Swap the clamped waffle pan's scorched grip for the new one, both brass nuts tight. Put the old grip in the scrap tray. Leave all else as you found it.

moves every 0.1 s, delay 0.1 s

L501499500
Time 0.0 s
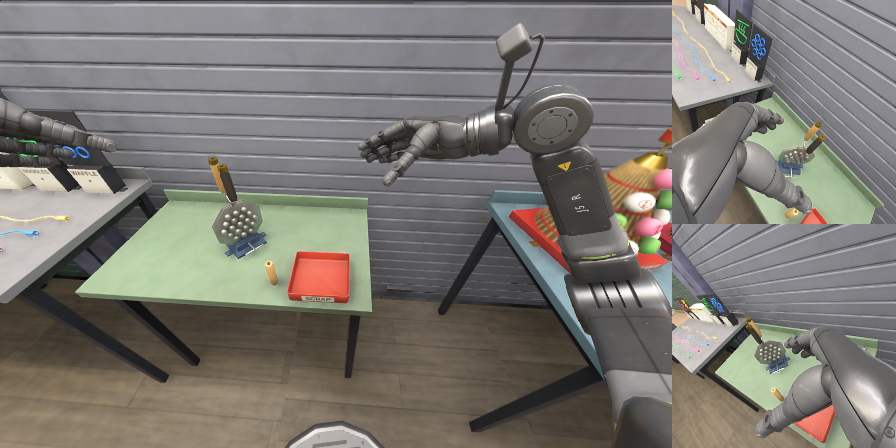C542 R517545340417552481478501598096t515488623i521606624m504606625r487607622l472604602e606580295 L418530324544558568586492450096t515512623i521394624m504394625r487393622l472396602e371520219

B504502498
R501499500 B513506493
B525512487
B537517481
B546521477
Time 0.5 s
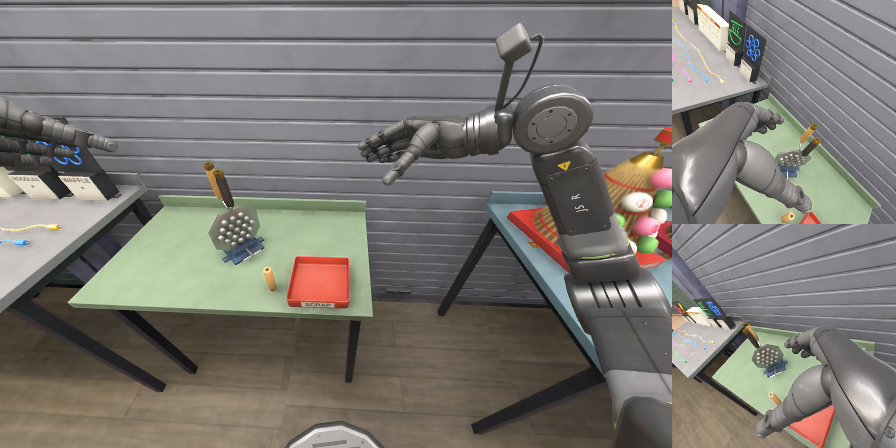C541 R517545341416551481478500598096t515488623i521606624m504606625r487607622l472604602e605580296 L418529325544558569586493450096t515512623i521394624m504394625r487393622l472396602e371519219

L496502505 B552524474
B556525472
B555524472
B551523473
B544520477
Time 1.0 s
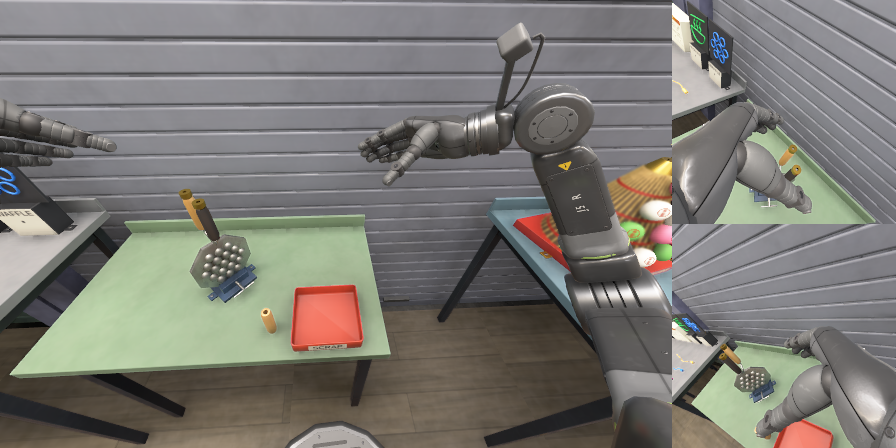C542 R517545340417552481478501598096t515488623i521606624m504606625r487607622l472604602e607580293 L418530324544558568586492450096t515512623i521394624m504394625r487393622l472396602e373520215

R502499497 B535516482
B523510488
B510505494
hold
hold
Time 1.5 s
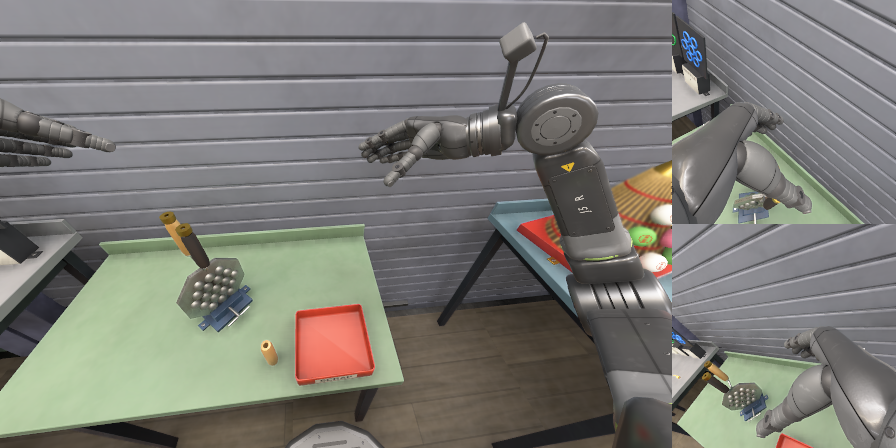C542 R518546339417552480478501598096t515488623i521606624m504606625r487607622l472604602e607580293 L418530323544558568586492450096t515512623i521394624m504394625r487393622l472396602e371520218

hold
hold
hold
hold
hold
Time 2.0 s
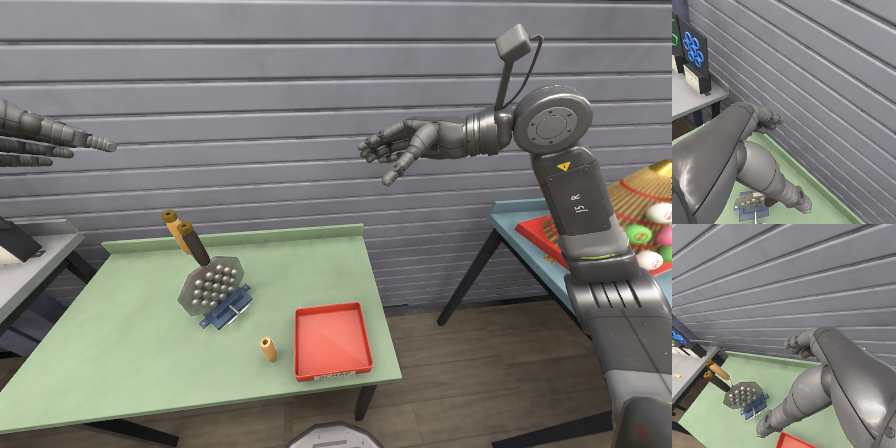C542 R517546340417552481478501598096t515488623i521606624m504606625r487607622l472604602e606580295 L418530324544558568586492450096t515512623i521394624m504394625r487393622l472396602e371520219

hold
hold
hold
Ri501500500m501500500r500484501l500495502
Ri502500500r500456492l502471507
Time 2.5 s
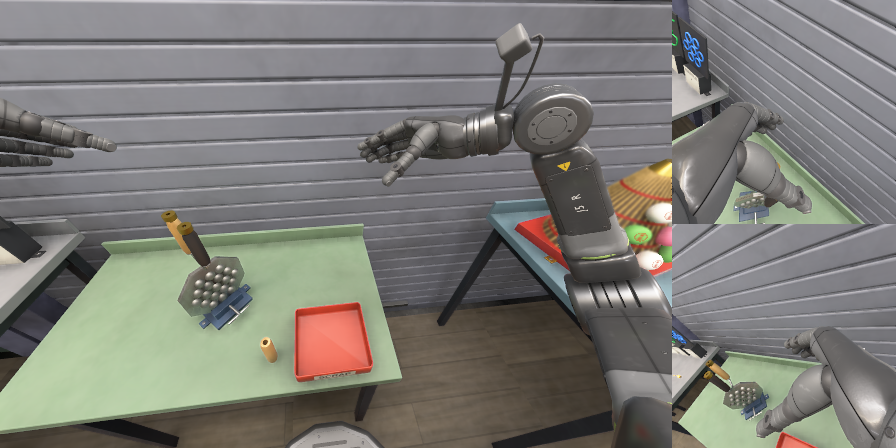C542 R517545340417552481478501598096t515488623i521606624m504606625r487606622l472604602e606580295 L418530324544558568586492450096t515512623i521394624m504394625r487393622l472396602e370520220

Ri502500500m502500500r502439465l506443491
Rr503454448l507443463
Rl504469455
Rl501493468
Rl500500490
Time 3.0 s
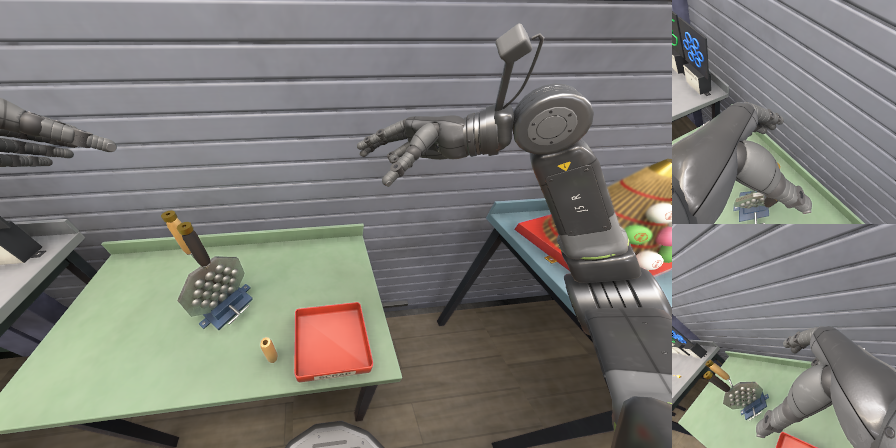C542 R517545340417552481478501598096t515488623i523606624m506606625r490540572l478538567e606580295 L418530324544558568586492450096t515512623i521394624m504394625r487393622l472396602e371520219

Rr500500495l501500495
hold
Rr500500498l500500498 Li501500500r500516501l500505502
Rr500501499 Li502500500m501500500r500543492l502529507
Li502500500m502500500r502562465l506557491
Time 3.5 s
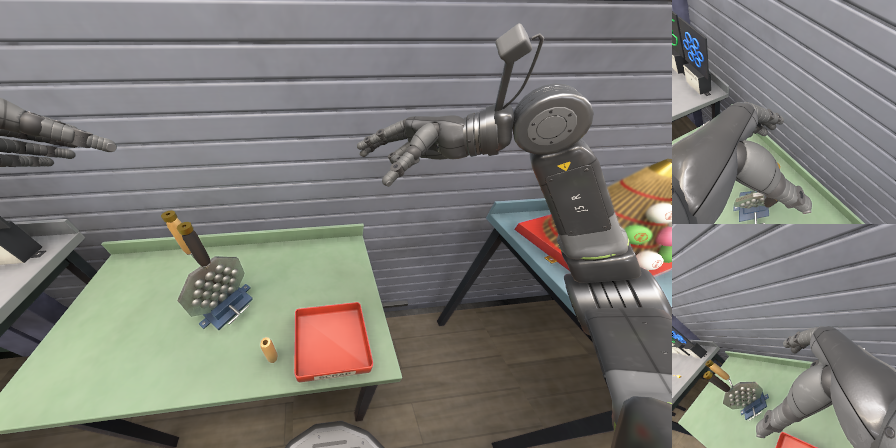C542 R517545340417552481478501598096t515488623i523606624m506606625r490540566l479539559e606580295 L418530324544558568586492450096t515512623i522395624m504394625r487404623l472400604e371520219

Lr503547448l507557463
Ll504531455
Lr501503481l501507468
Ll500500490
Lt500499500i500505501m500502500r500499496l501500495
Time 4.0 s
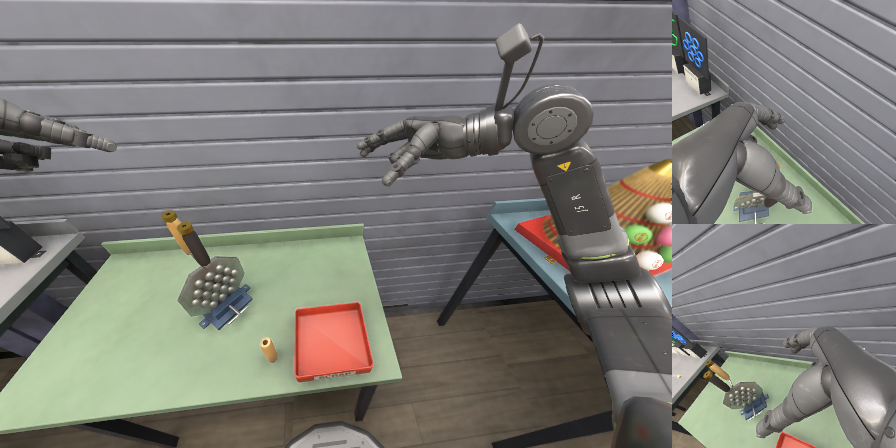C542 R517545340417552481478501598096t515488623i523606624m506606625r490541566l479539560e606580295 L418530324544558568586492450096t515512623i523394624m506394625r490461570l478461563e371520219

L500500501499502501500t500493501i500510501m500507500
L500502501498505501500t500489501i501514501m500512500
L501504501497510502500t500485501i501512500m500512500
L501505502496514504500t500487500i500511500m500512500
L500506503495516505500t500488500i500511500m500512500
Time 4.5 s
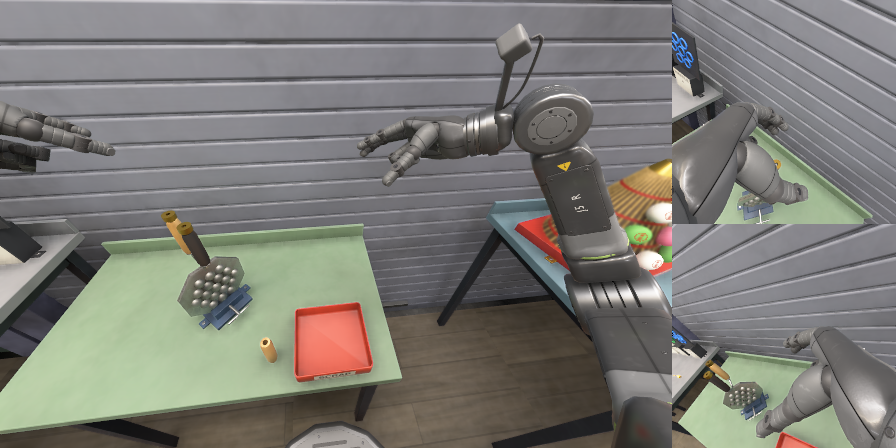C542 R517545340417552481478501598096t515488623i523606624m506606625r490541566l479539560e606580295 L418532324551563559579493439071t515496624i524413626m506409625r490460566l479461559e369523220

L501507503494516506500t500487500i500512500m500512500
L502507503495517506500t500487500i500511500m500512500
L502506503495518506500i500505500m500507500
L502506503496518506500t500498500i500503500m500505500
L502507503497517507500t500502500m501500500
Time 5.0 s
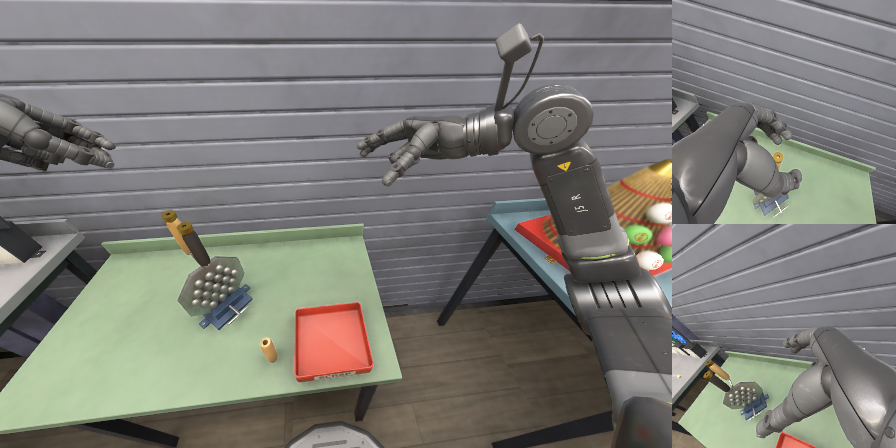C542 R517545340417552481478501598096t515488623i523606624m506606625r490541566l479539560e606580295 L419536325558572538560493420041t515481624i524426626m506424625r490460566l479461559e368525222

L502507503497517507500t500495499i500505499m500504499r500500499
L502507503497517508500t500499500i500501500m500501500
L503507503497517508500t500496500i500501500m500502500
L503507503498517508500t500501500i500498500
L503507502499518508500
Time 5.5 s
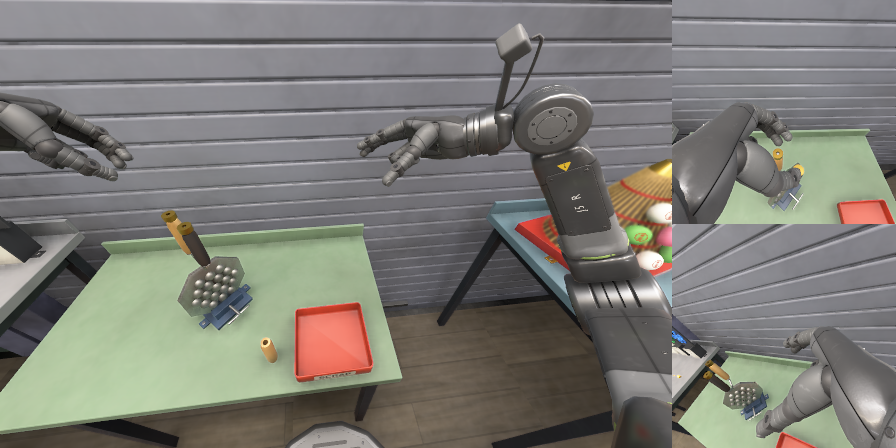C542 R517546340417552481478501598096t515488623i523606624m506606625r490541566l479539560e606580295 L420540326556581515533495406037t515479624i524428625m506426625r490460566l479461559e369524226

L503507502499518508500t500501500
L503507502499518508500
L504507502500517508500
L504507502501517508500
L504507502501517508500
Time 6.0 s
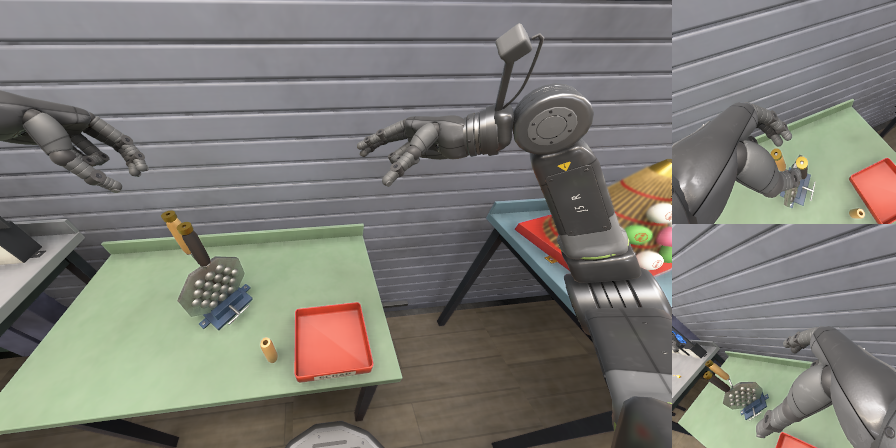C542 R517546340417552481478501598096t515488623i523606624m506606625r490541566l479539560e606580295 L421545327545589497502496400038t515480624i524427625m506427625r490460566l479461559e370521232

L503507502501517508500
L503507501502517507500
L504507501503517507500
L504507501503518508500
L504507501503518508500
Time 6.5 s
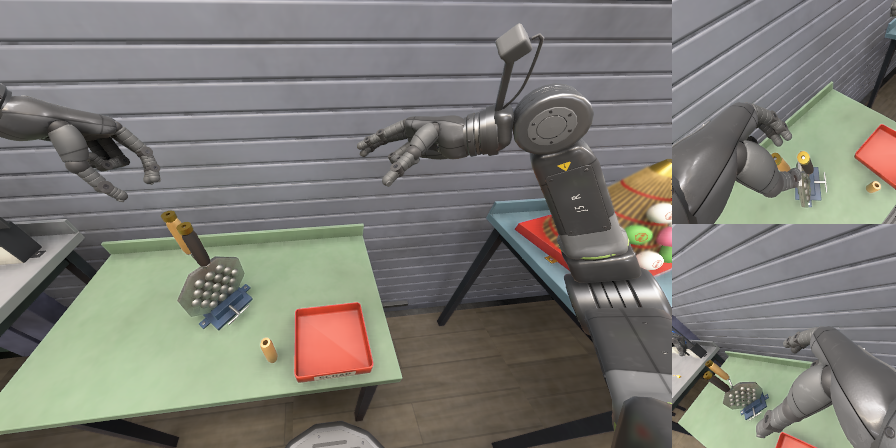C542 R517546340417552481478501598096t515488623i523606624m506606625r490541566l479539560e606580295 L422549327530595488471498404038t515480624i524427625m506427625r490460566l479461559e371520239

L504507500504517507500
L504508500504517506500
L503508500505517506500
L503507500505517506500
L503507500505517506500
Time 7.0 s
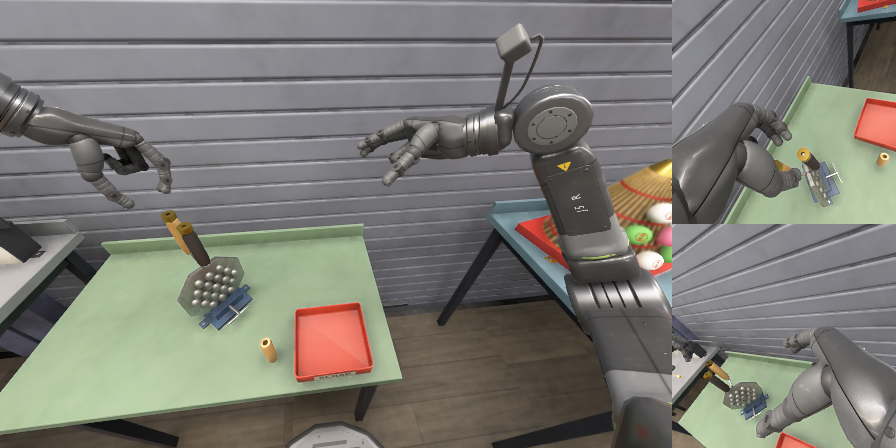C542 R517546340417552481478501598096t515488623i523606624m506606625r490541566l479539560e606580295 L423554328514598489442499418038t515480624i524427625m506427625r490460566l479461559e373520244

L504507500506517506500
L504508500506517505500
L506511500506517504500
L508515503506516504500
L510518505505511503500
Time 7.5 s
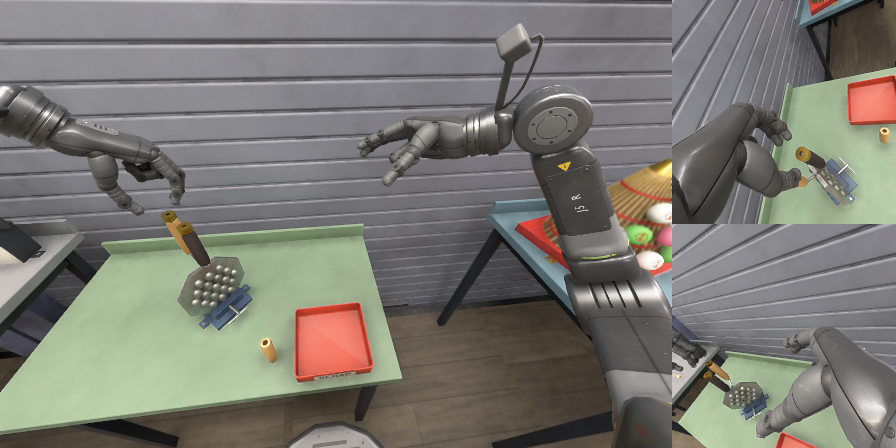C542 R517546340417552481478501598096t515488623i523606624m506606625r490541566l479539560e606580295 L425560329502600497420500440038t515480624i524427625m506427625r490460566l479461559e373522248

L512518507
L509512504501501500500
hold
L501499499
L500498499500500500500
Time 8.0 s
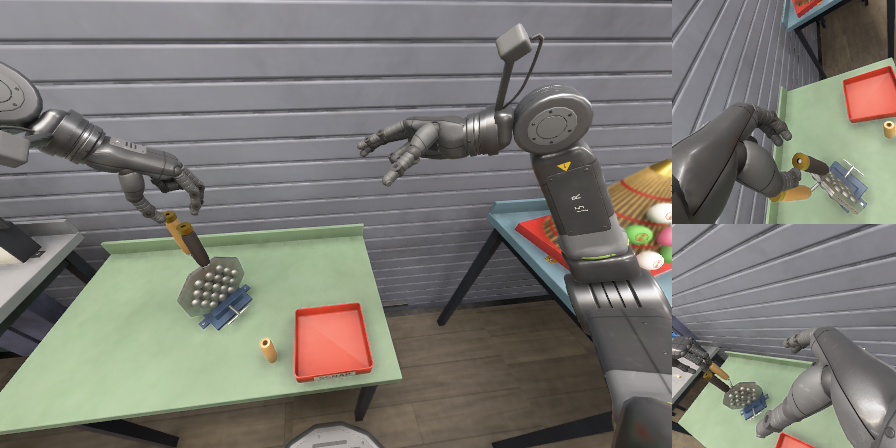C542 R517546340417552481478501598096t515488623i523606624m506606625r490541566l479539560e606580295 L428566332500600500416500446038t515480624i524427625m506427625r490460566l479461559e374523251

hold
Lt500499500i500501500m500501500
L501500499500502500500t500495500i500502500m500502500
L500501499500506500500t500499500i500501500m500501500
L500502499500510500500t500494499i500503499m500503499
L500503499500513500500t500501500i500501500m500501500
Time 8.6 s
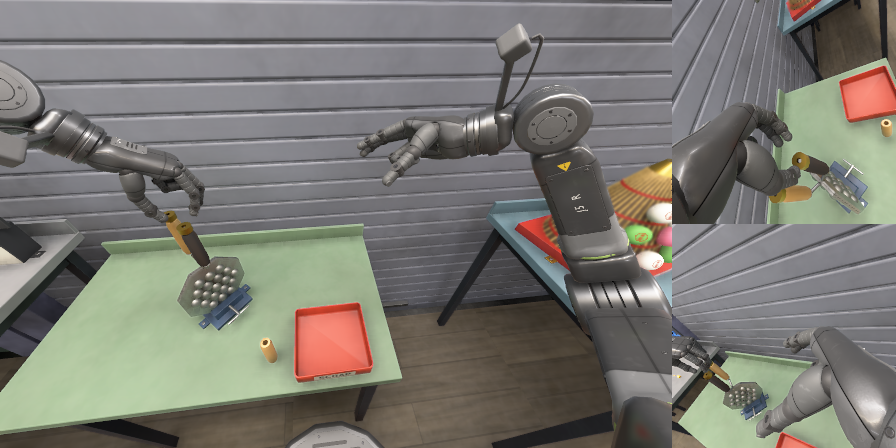C542 R517546340417552481478501598096t515488623i523606624m506606625r490541566l479539560e606580295 L428566332500600500413500451034t515477624i524428625m506428625r490460566l479461559e374523252

L499504499500516500500
L499504498500518500500i500499501m500499501
L500504498500517500500
L500503499500515500500
L500503499500511500500
